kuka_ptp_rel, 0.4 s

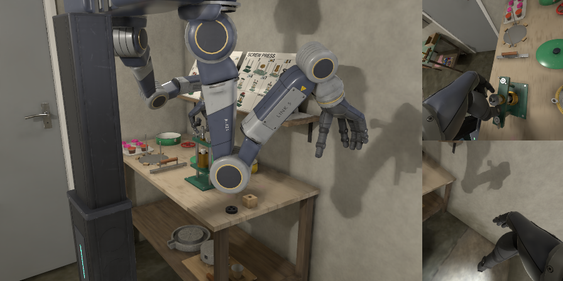R joints 33 13 16 129 26 -113 -33, 342 -355 404, 0 0 -100, 100 0 0, 96, tips 15 -12 123, 21 106 124, 4 106 125, -13 107 122, -28 104 102. L joints 41 51 -47 53 14 -104 120, 515 443 261, 15 -18 -97, 59 -77 23, 20, tips 15 -22 125, 15 -71 125, 7 -44 74, -10 -41 65, -22 -39 59. Torso joints 802. Base. Camera -364 -814 656, 57 77 -28, 80 -60 -1

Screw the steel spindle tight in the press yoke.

R: PTP_REL {A1 0.10, A2 0.26, A3 0.06, A4 0.14, A5 0.09, A6 -0.40, A7 0.05}
L: PTP_REL {A1 -5.89, A2 4.12, A3 9.35, A4 -11.70, A5 2.15, A6 -4.21, A7 24.00}
L: GRIP(19.9)
SET_torso({t1 -1.3})
